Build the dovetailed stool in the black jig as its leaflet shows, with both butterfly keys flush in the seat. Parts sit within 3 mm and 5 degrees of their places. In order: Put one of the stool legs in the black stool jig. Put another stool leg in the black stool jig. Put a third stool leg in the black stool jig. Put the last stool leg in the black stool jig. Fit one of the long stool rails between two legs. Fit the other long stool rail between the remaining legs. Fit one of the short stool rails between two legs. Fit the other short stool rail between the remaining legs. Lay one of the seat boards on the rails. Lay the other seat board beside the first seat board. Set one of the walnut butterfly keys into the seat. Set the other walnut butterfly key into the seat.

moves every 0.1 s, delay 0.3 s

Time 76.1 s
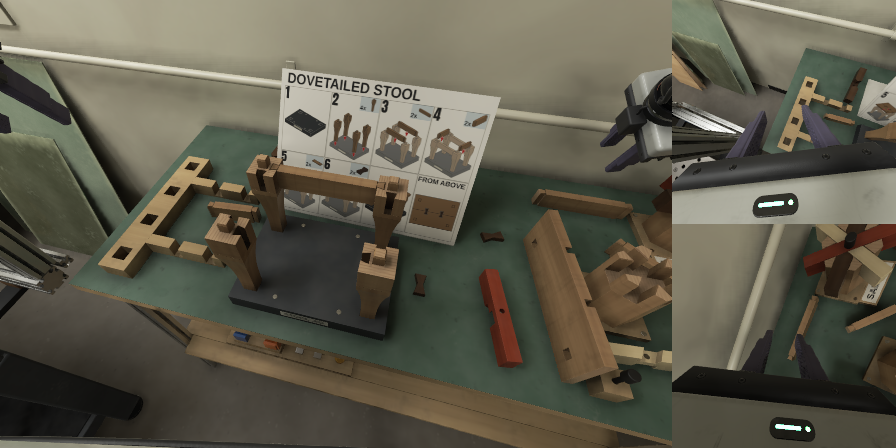C552 R637603369534585540498543410042e621555268 L393568349486582556597500525066e364526249 E502552

R501516500
R499506500
hold
R499500500500500500500
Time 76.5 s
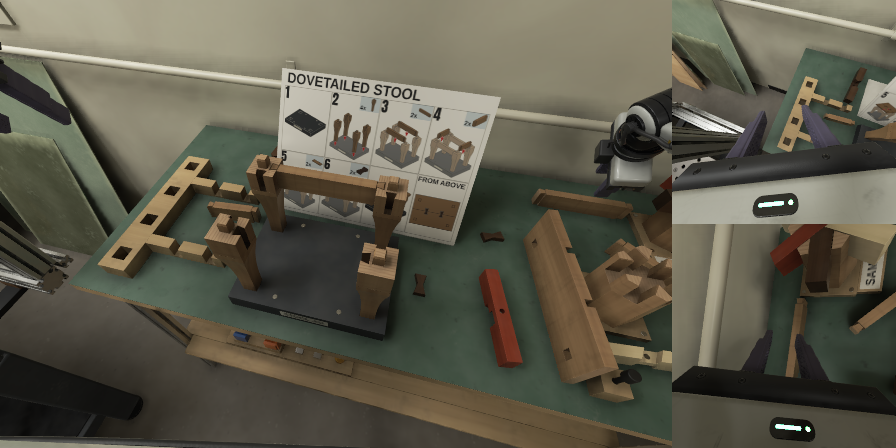C553 R647623370544583534477547415042e616561272 L393568349486582556597500525066e364526249 E502552

hold
hold
R500510500
R499520500
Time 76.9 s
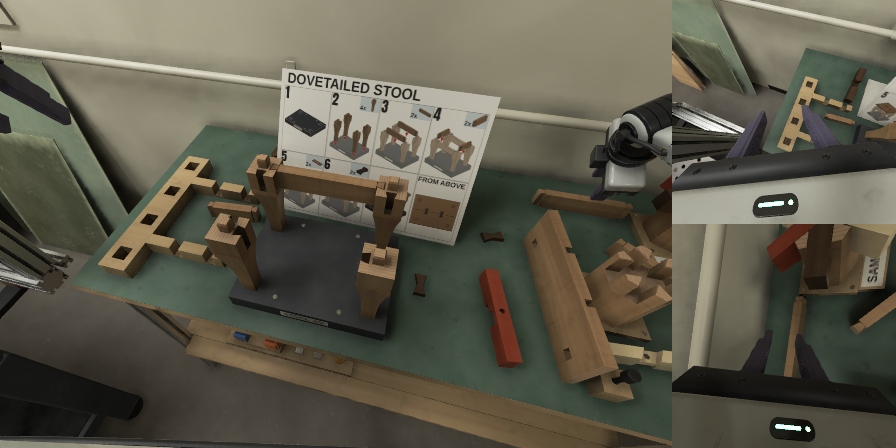C552 R646624370544583534477547415042e616562272 L393568349486582556597500525066e364526249 E502552

R499525500
R500524500
R500520500
R500515499
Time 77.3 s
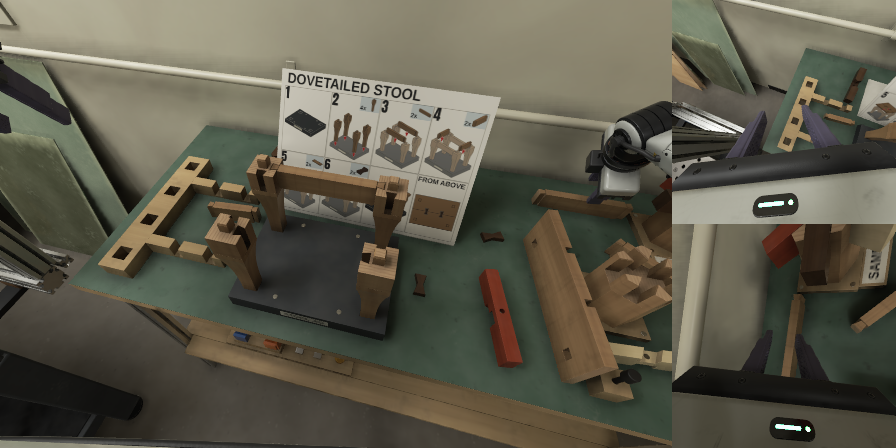C552 R646628370544583534477547415042e615564272 L393568349486582556597500525066e364526249 E502552

R499508500
hold
hold
R500499500500500500460
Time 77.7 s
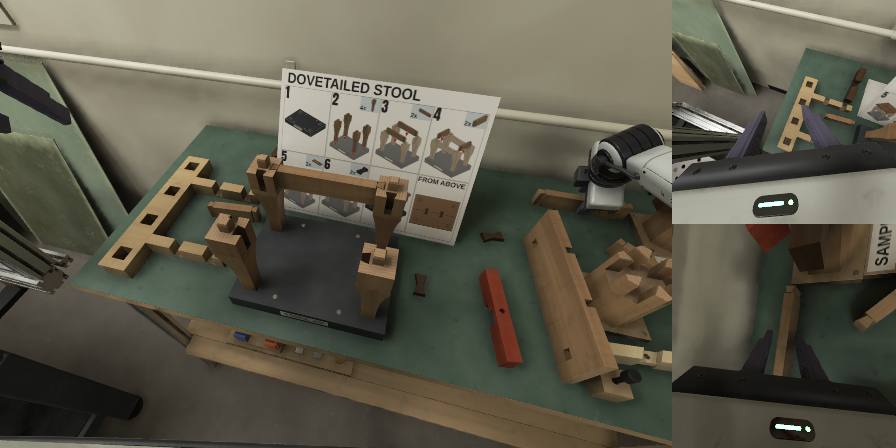C552 R646637369544583534477547415042e613567273 L393568349486582556597500525066e364526249 E502552

R501500500500500500460
R501500500500500500460
hold
R499500500500500500471
R500501500
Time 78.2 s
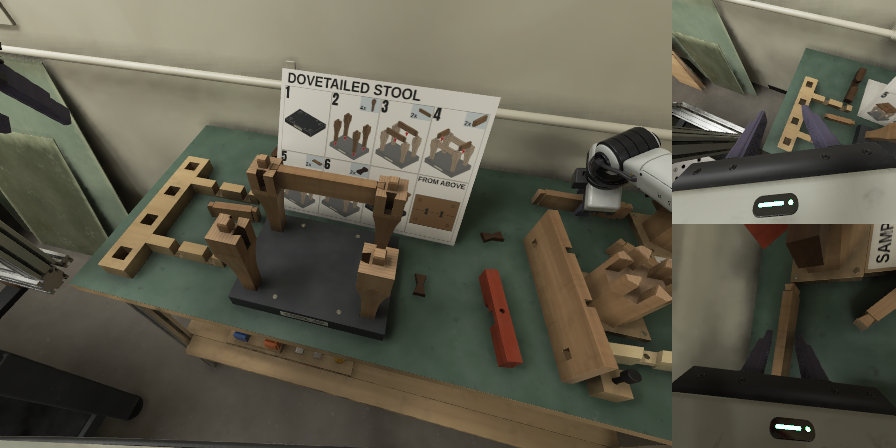C552 R646638370544583534477547415042e613567273 L393568349486582556597500525066e364526249 E502552

hold
hold
hold
hold
hold
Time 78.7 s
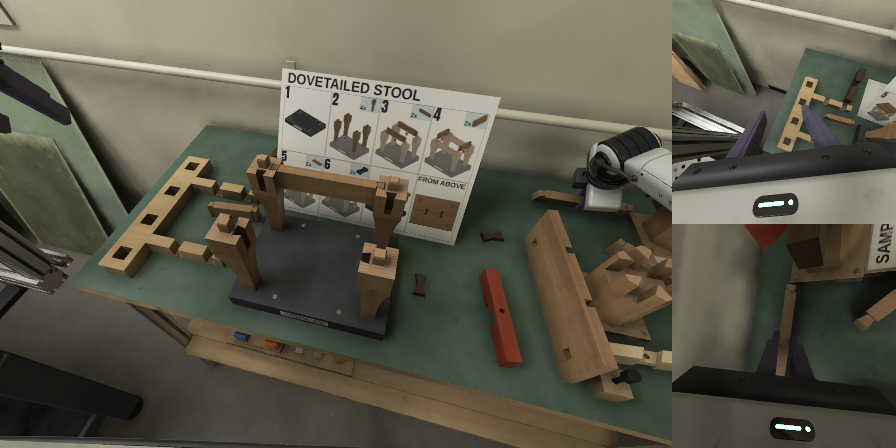C552 R646638370544583534477547415017e613567273 L393568349486582556597500525066e365526249 E502552

R500492500
R500482500
R500474501
R498470500500499500500
R495458499499495500500
R490447497498490501500
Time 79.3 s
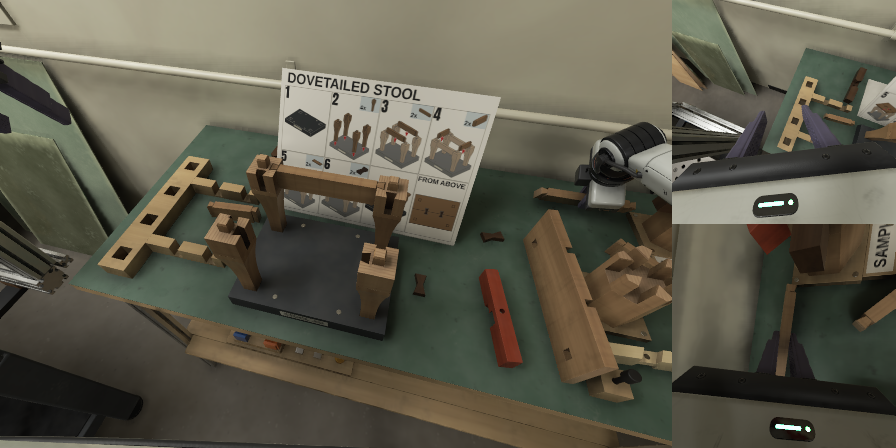C553 R646634369544583534477547415017e614566272 L393568349486582556597500525066e364526249 E502552

R481444494497482501500
R471446492496475501500
R464451489495471500500
R458458487495469500500
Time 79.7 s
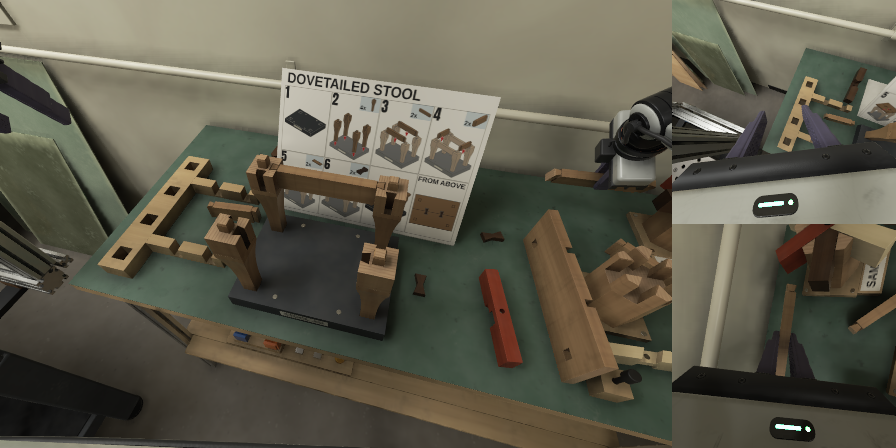C553 R644617369541584536484546413017e619559269 L393568349486582556597500525066e364526249 E502552

R453466485495468499500
R450470483495468499500
R447475481495468498500e505488495
R445479481495468498500
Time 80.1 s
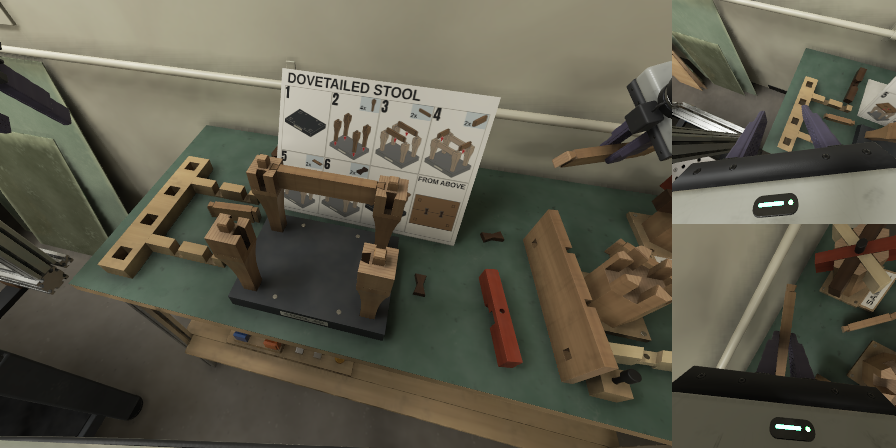C552 R629595365525586545521540411017e626552262 L393568349486582556597500525066e364526249 E502552

R444484480496468497500
R443487479496468497500
R443489479497468497500
R443491479497468497500
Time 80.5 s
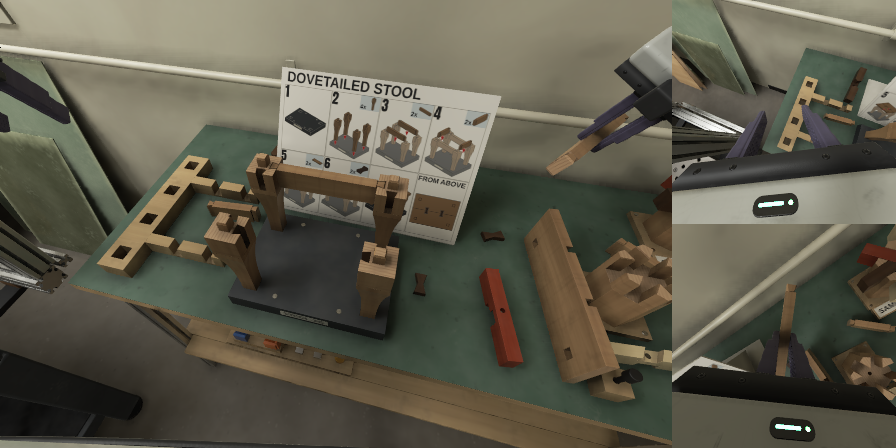C552 R607584357506589546561533428017e628547259 L393567349486582556597500525066e365526249 E502552

R443493478498468496500
R442494478498468496500
R443494478499468496500
R444494478500468495500
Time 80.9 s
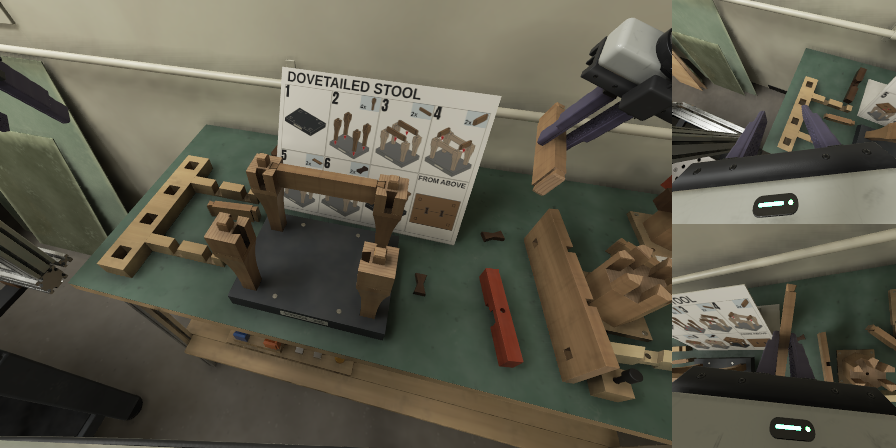C552 R582579348490591541589526463017e627546262 L393567349486582556597500525066e365526249 E502552

R445495478500469495500
R445494478501469496500
R445494478502468496500
R445494478502468496500
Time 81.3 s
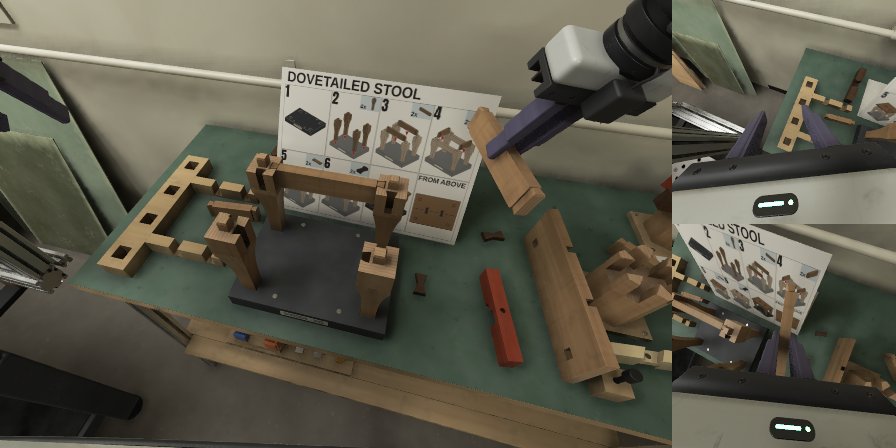C553 R558576339480592532598518509017e621546271 L393567349486582556597500525066e365526249 E502552

R445494478502469497500
R446494478503469497500
R446494478504469497500
R445494478504470498500
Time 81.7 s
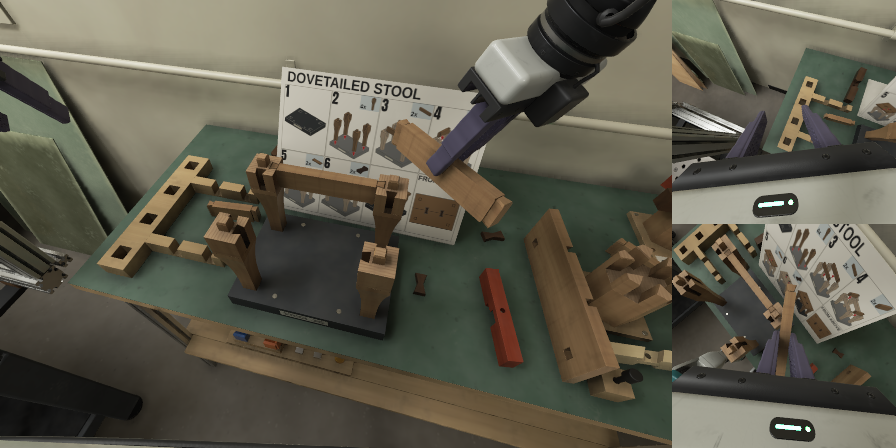C552 R533574330473594523583511554017e610545283 L393567349485582556597500525066e365526249 E502552

R442495477503472499500
R442498477503477500500
R452509481503484500500
R465520486502491500500
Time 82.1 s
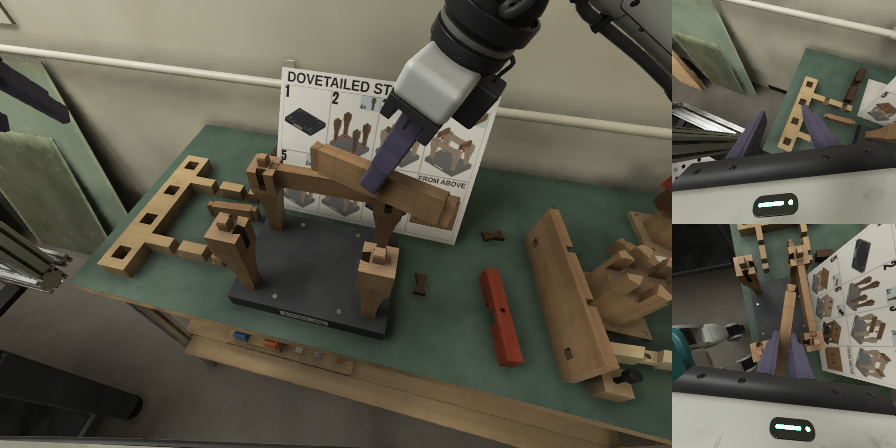C552 R509571320469594514550504586017e594542293 L393567349485582556597500525066e365526249 E502552

R481523492
R494518498500499501500
R500510500
hold
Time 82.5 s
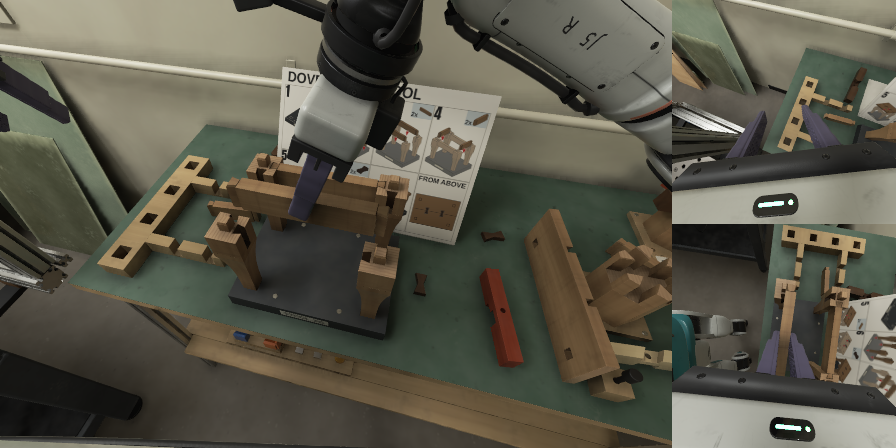C552 R489575312468594509526500597017e578543300 L393567349486582556597500525066e365526249 E502552

R500500500
hold
hold
hold
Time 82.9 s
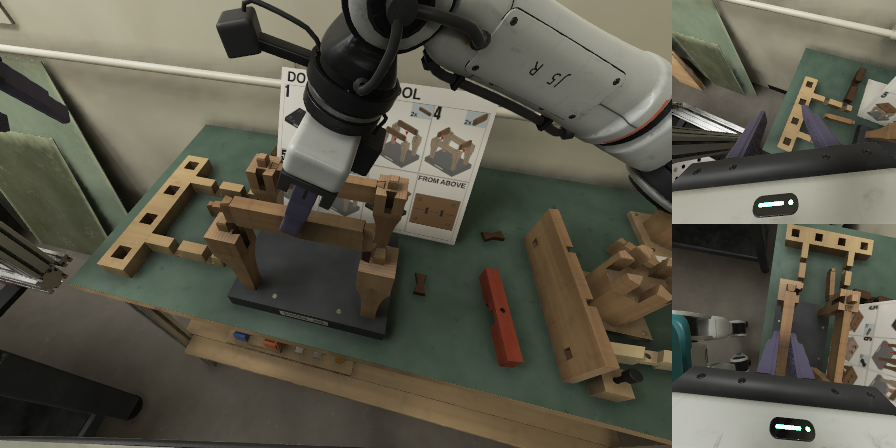C552 R487580311467594509525500597017e578546299 L393567349486582556597500525066e364526249 E502552

hold
R500501500
R500503500
R500505500
R500506500
R500506500
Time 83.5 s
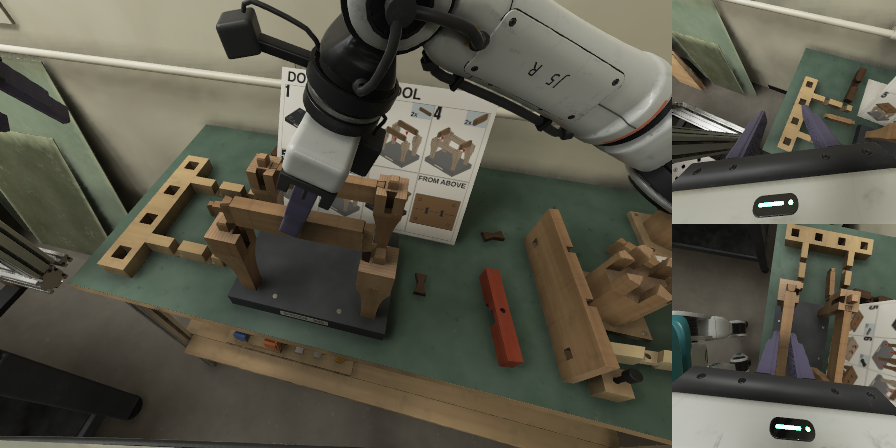C552 R487580311467594509525500597017e578546299 L393567349486582556597500525066e365526249 E502552

R500505499
R500505499
R500505500
R500505500
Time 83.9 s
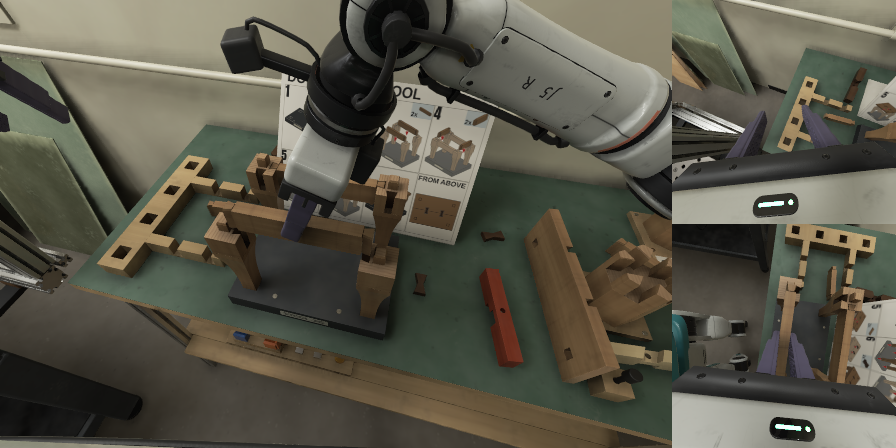C552 R487583311467594509525500597017e578547299 L393567349486582556597500525066e365526249 E502552

R500505500
R500506500
R500506500
R500505500
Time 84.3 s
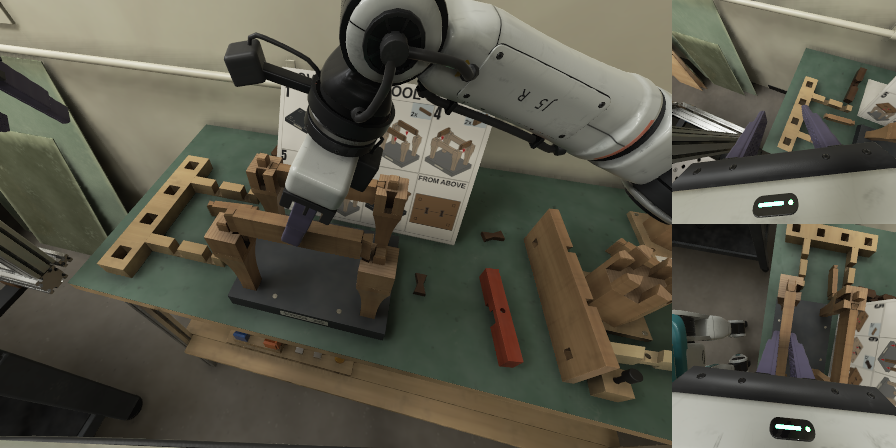C553 R487585311467594509525500597017e579548299 L393567349486582556597500525066e365526249 E502552

R500505500
R500505500
R500505500
R500505500
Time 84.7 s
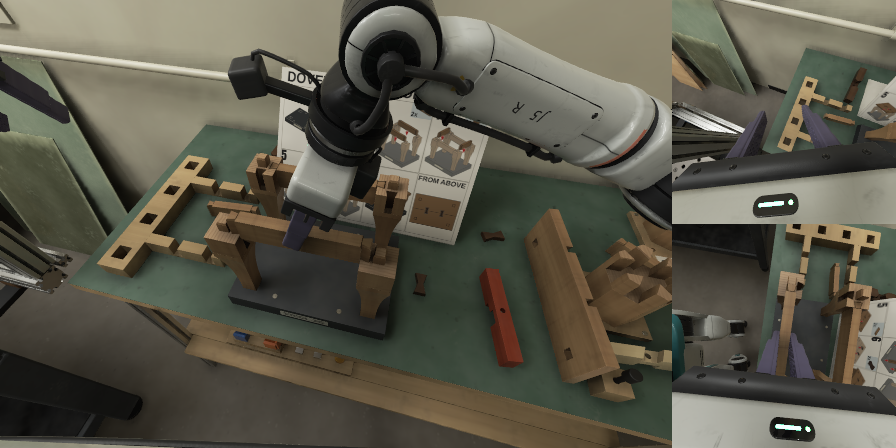C552 R487588311467594509525500597017e579550299 L393567349486582556597500525066e365526249 E502552

R500505500
R500505500
R500506500
R500506500
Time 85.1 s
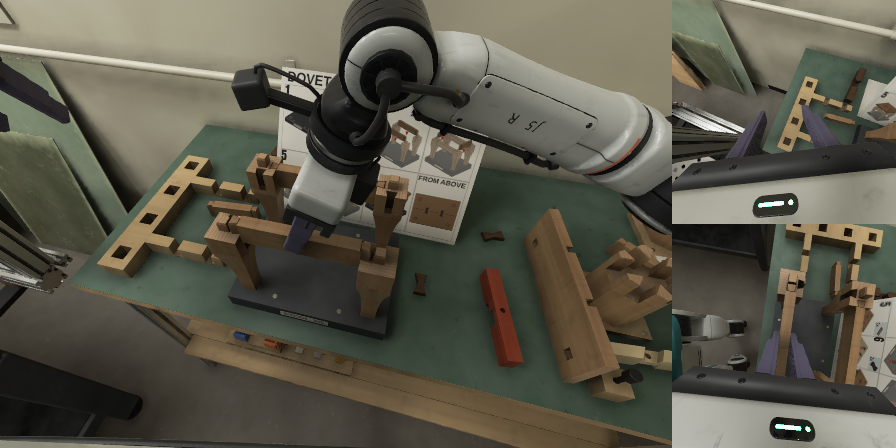C552 R487590311467594509525500597017e579551298 L393567349486582556597500525066e365526249 E502552

R500505500
R500505500
R500505500
R500505500
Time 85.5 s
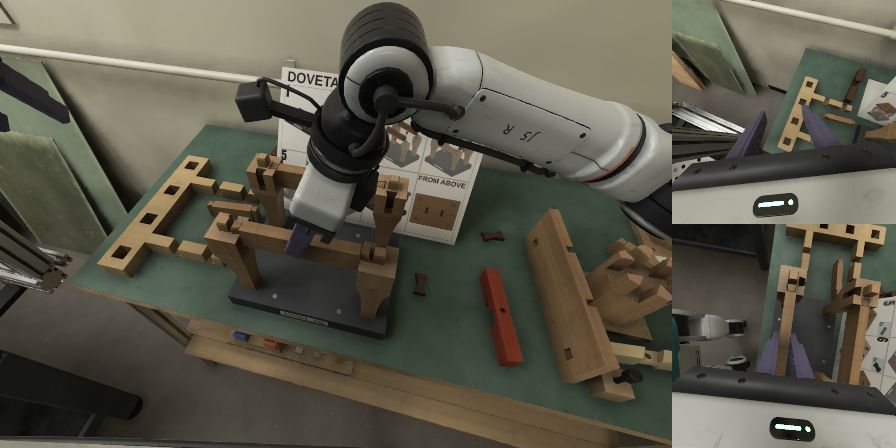C552 R487593311467594509525500597017e580552298 L393567349486582556597500525066e365526249 E502552

R500505500
R500504500500500500518
R500502500
hold
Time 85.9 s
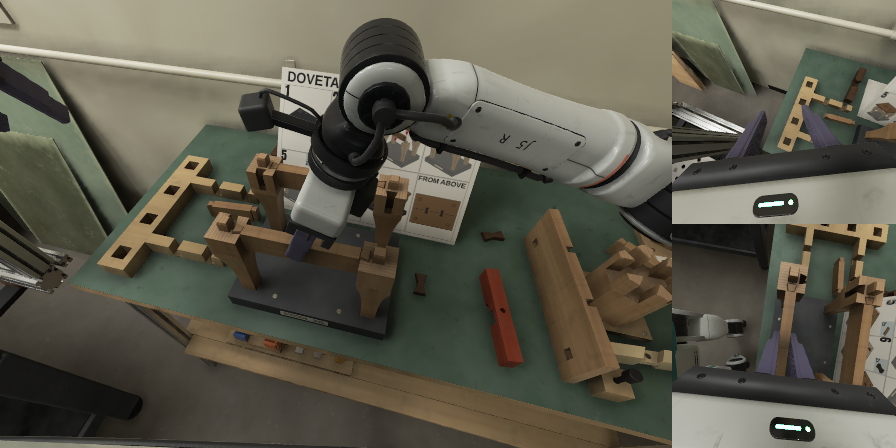C552 R487595311467594509525500597017e580554298 L393567349486582556597500525066e365526249 E502552

hold
hold
hold
R500487500 L509504504499504500482
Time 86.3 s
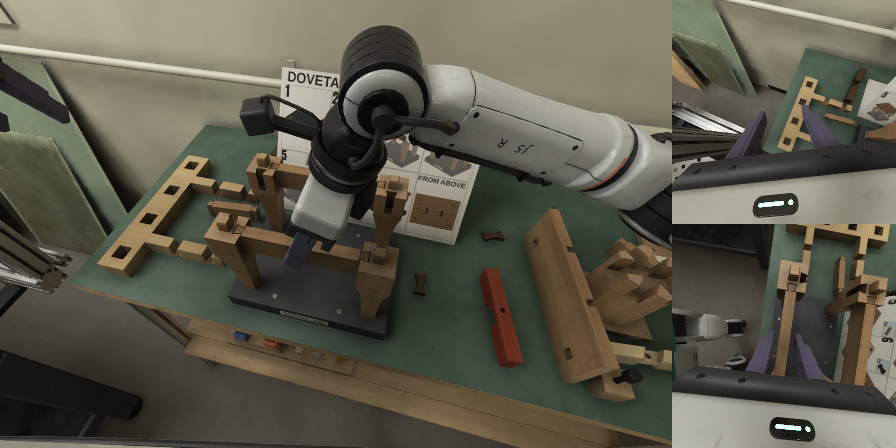C552 R486596311467594509525500597035e580554297 L393567349486582556597500525066e365526249 E502552

R501473501 L519510508499509500500
R510460503500503501500 L526519511498517500500
R522455506500508501500 L528526511497526499500
R540464512501516502500 L528528510496530499500
R554479516501523504500 L528528509496531500500
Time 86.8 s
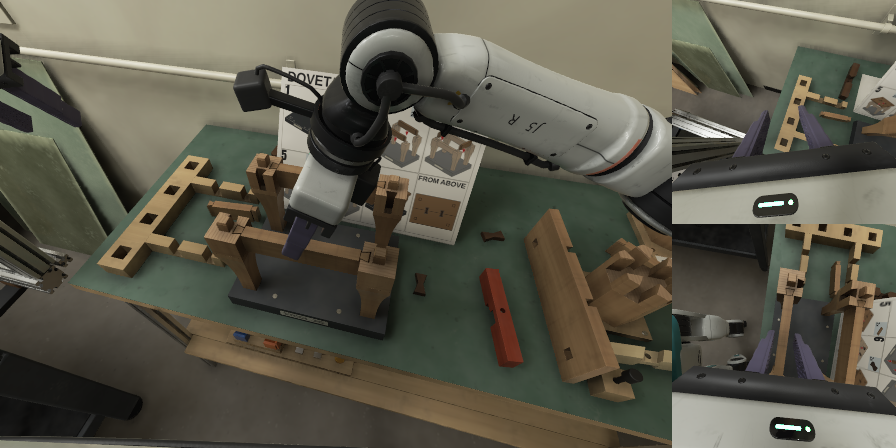C552 R487588312467594509526500597035e580551298 L399570352491583556599500516047e365525251 E502552

R561488518502526505500 L528527508497532501500
R563491519502527504500 L527527507497532501500
R563492519503528503500 L525527507497532502500
R563493519503529503500 L525527507497532502500
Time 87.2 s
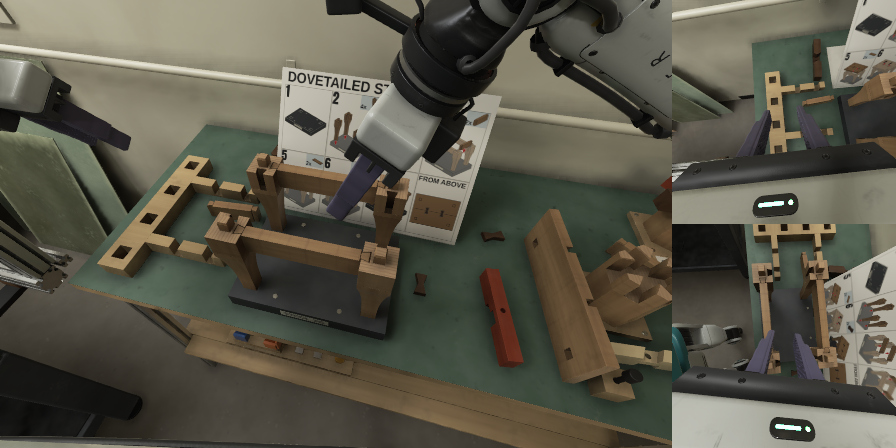C552 R506575317466592520551500586035e593545294 L411582356514586549596500472048e366526255 E502552

R564493519503528502500 L525527507497531503500
R565492519504528502500 L525527507498531503500
R565492519504528501500 L524528506498532503500
R565492518505528501500 L523528506498532504500
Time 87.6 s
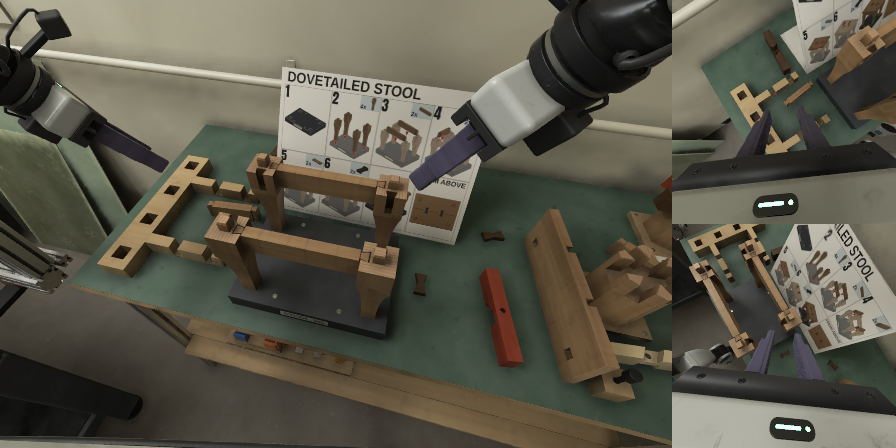C552 R534571325473589537582501557035e613545280 L422594359532589533572500431048e371526266 E502552

R565492518505528501500e519494470 L522528507499532504500
R566492517505528500500e515493474 L522528507500531504500e533512535
R565492516504525499500 L522530507500531504500e537513532
R561495515503520499500 L522531507501529504500
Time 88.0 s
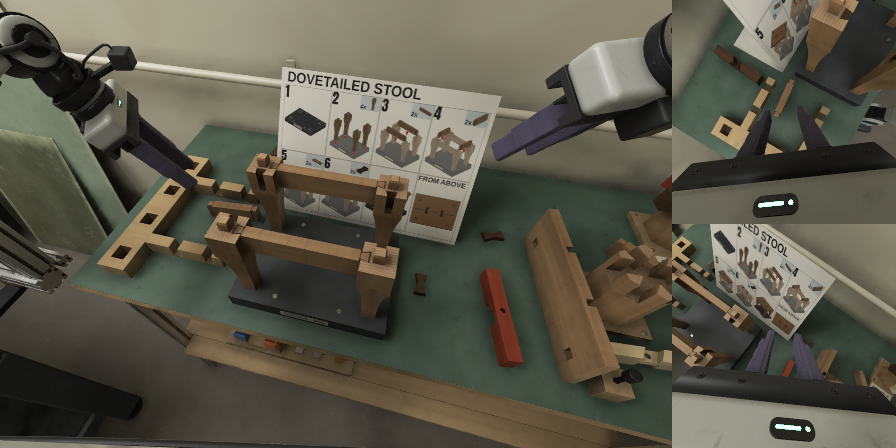C552 R562567332490585551598501519035e626544264 L433606361538592512532499405048e381529281 E502552

R547502511502512499500 L518531506501520503500
R530507507501506499500 L512525506501510502500
R515505503 L505515503
R504502502501500500500
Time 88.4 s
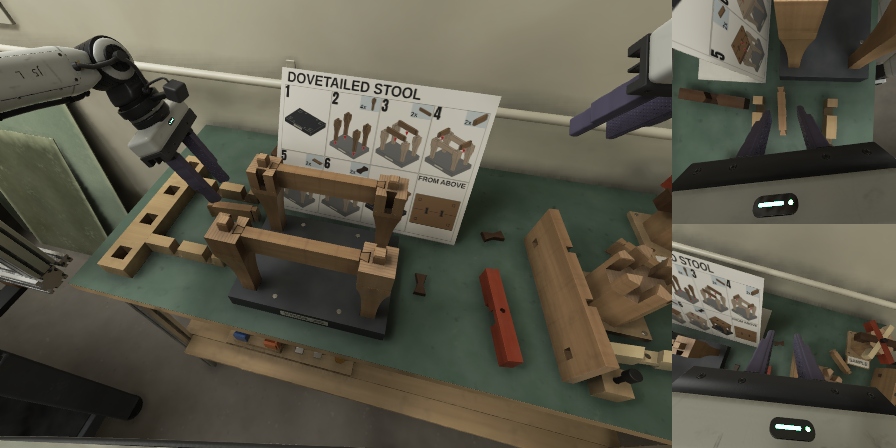C552 R587565338507583556599500487035e631542254 L441618364536593497492500400048e397537296 E502552

hold
L500500500500500500500
hold
hold
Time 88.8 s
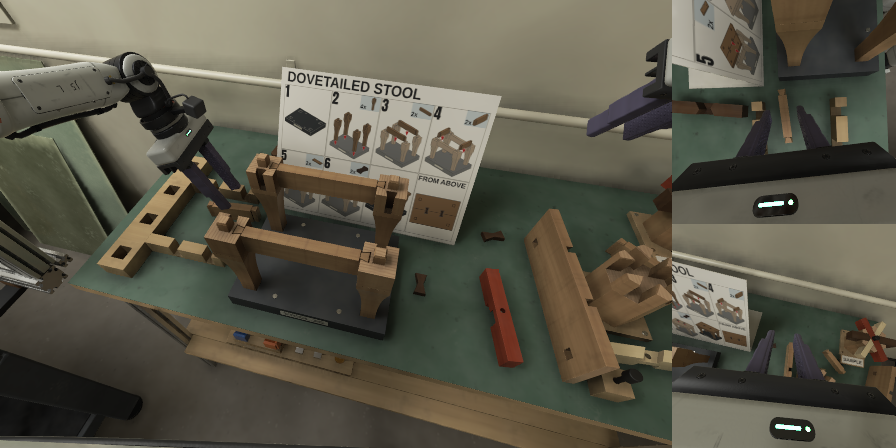C552 R595567340510582557598500482035e633542250 L444625365534594494483500401048e403541299 E502552

hold
L500510500
L500520500
R500500500 L501526500
L501524501
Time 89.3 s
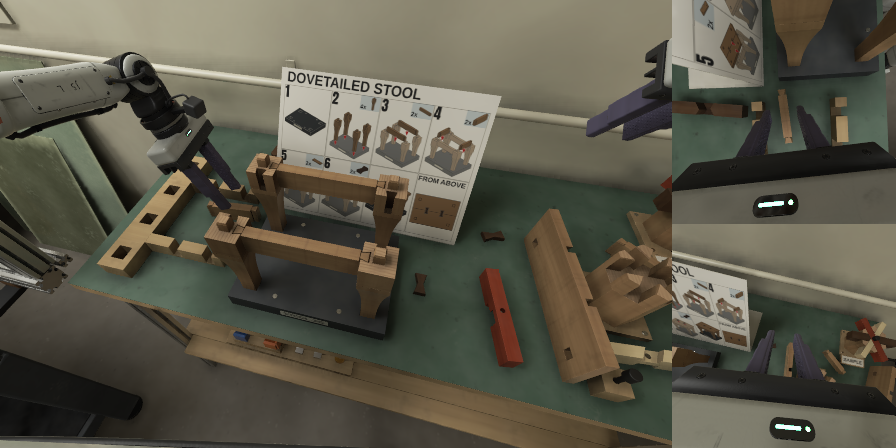C552 R595567340510582557598500482035e633542249 L444625365534594494483500401048e403541299 E502552

L500520500
L500515500
L500508500
L500503500
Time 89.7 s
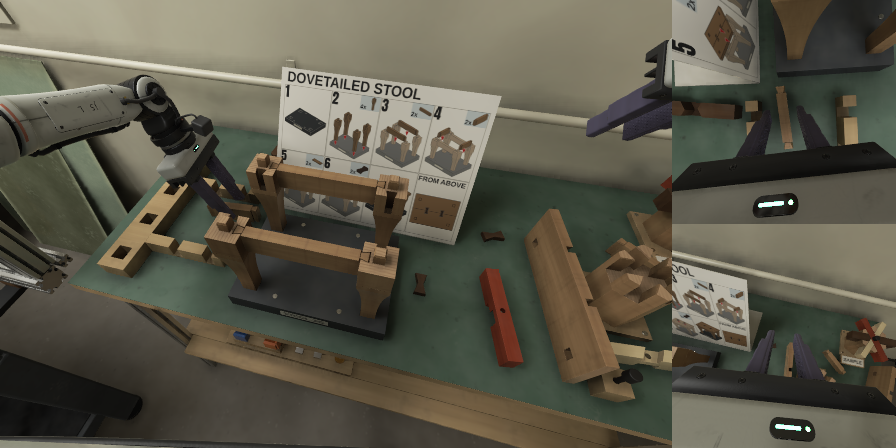C553 R595567340510582557598500482035e633542249 L445635365534594494483500401048e406547300 E502552

hold
L499500500500500500460
L500500500500500500460
L500500500500500500460
hold
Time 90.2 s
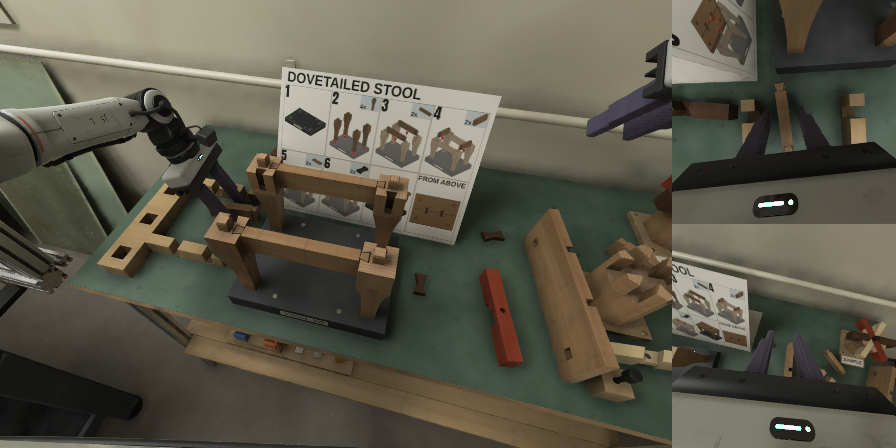C552 R595567340510582557598500482035e633542249 L445639365534594494483500401048e407549300 E502552

hold
L500500500500500500475
hold
hold
hold
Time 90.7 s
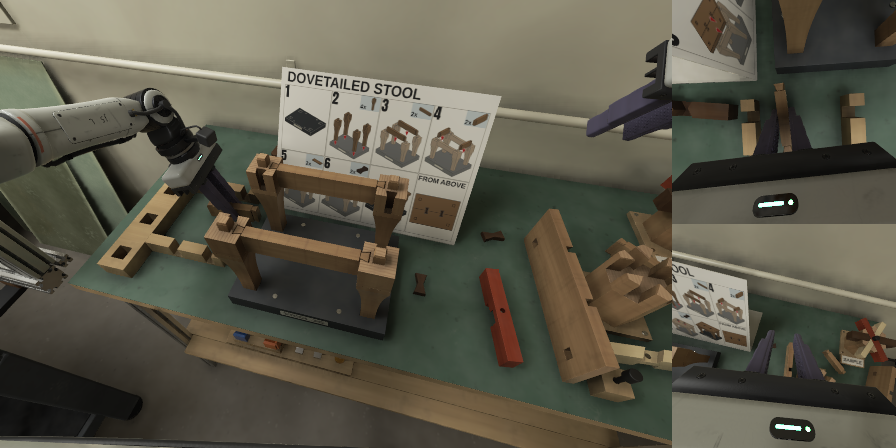C552 R595567340510582557598500482035e633542249 L445639365534594494483500401017e407549300 E502552

hold
L500491500
L500482500
L500475500
L501471500500498500500
L501460501500490500500
L501449501499481500500
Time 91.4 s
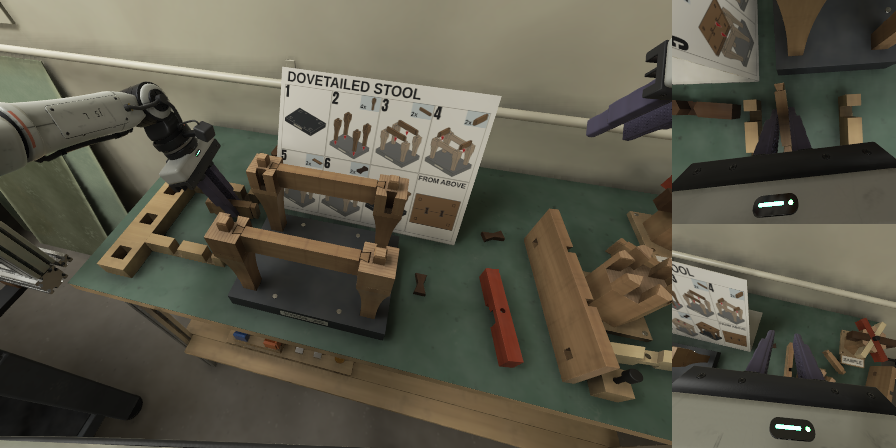C553 R595567340510582557598500482035e633542249 L445635365534594494483500401017e406547300 E502552

L501443500499474499500e477463484
L502443499500471499500e478462481
L503444497500469500500e482463480
L504445496499468500500e487466481
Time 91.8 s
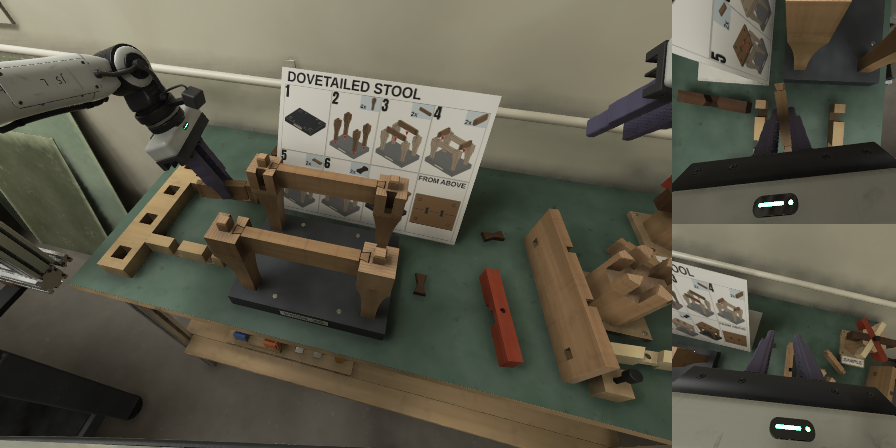C553 R595567340510582557598500482035e633542249 L445618366534594500498500400017e399537297 E502552

L507446492499468499500e492465482
L510448488499468499500
L516456479499468500500
L522466471499468500500
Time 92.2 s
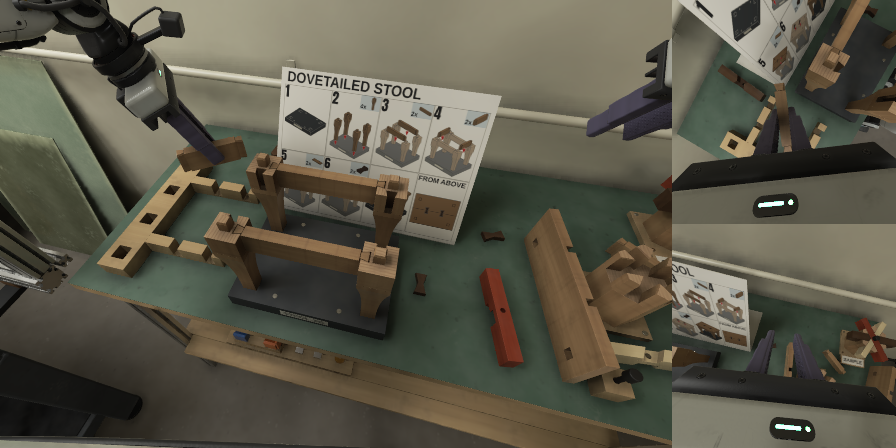C552 R595567340510582557598500482035e633542249 L446594365531594515543501410017e391521288 E502552

L527485464500468500500
L530502460500469500500
L528513461499476500500
L524516466499484499500
